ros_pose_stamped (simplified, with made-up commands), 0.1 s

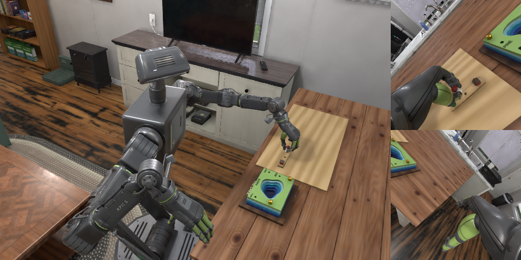R 301 -419 1085, -1 -1 -100, 100 0 -1, 96, tips 15 -12 123, 21 106 124, 4 106 125, -13 107 122, -28 104 102. L 594 270 915, 0 0 -100, -91 42 0, 7, tips 15 -37 124, 24 -58 125, 6 -59 125, -10 -40 61, -21 -40 54. Base. Camera 447 -947 1829, -20 79 -58, 96 27 2
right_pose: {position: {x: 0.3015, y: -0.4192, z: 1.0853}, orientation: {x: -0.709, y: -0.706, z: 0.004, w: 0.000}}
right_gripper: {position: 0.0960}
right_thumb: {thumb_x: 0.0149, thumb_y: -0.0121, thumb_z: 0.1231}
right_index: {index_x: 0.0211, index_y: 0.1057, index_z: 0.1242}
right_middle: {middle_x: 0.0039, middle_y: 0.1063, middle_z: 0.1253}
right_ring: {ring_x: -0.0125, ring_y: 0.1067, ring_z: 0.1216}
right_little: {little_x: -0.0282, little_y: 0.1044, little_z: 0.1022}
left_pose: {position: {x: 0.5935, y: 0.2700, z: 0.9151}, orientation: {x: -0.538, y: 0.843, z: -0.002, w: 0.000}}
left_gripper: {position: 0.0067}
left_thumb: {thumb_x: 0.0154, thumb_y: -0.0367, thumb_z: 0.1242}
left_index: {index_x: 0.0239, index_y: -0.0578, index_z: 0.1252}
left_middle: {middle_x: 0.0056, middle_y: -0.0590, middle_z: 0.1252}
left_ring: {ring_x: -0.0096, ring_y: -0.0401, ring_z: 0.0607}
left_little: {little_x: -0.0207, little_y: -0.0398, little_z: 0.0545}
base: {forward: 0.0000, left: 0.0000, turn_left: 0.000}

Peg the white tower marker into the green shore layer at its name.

right_pose: {position: {x: 0.3012, y: -0.4193, z: 1.0852}, orientation: {x: -0.708, y: -0.706, z: 0.004, w: 0.000}}
left_pose: {position: {x: 0.5853, y: 0.2437, z: 0.9484}, orientation: {x: -0.538, y: 0.843, z: -0.001, w: -0.001}}
left_gripper: {position: 0.0000}
left_thumb: {thumb_x: 0.0159, thumb_y: -0.0463, thumb_z: 0.1213}
left_index: {index_x: 0.0229, index_y: -0.0529, index_z: 0.1240}
left_middle: {middle_x: 0.0055, middle_y: -0.0543, middle_z: 0.1231}
left_ring: {ring_x: -0.0096, ring_y: -0.0401, ring_z: 0.0580}
left_little: {little_x: -0.0204, little_y: -0.0399, little_z: 0.0535}
